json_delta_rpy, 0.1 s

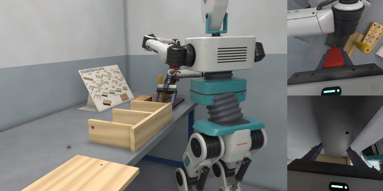R 314 208 17, -47 47 -75, -71 -70 1, 100. L 524 21 158, 1 0 -100, 25 97 0, 42. Base. Camera -1020 762 420, 93 -30 -21, -31 -95 -3

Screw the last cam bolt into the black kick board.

{"right": {"grip": 0.70}, "left": {"position": {"x": 0.0, "y": 0.1, "z": -1.7}, "grip": 0.25}}
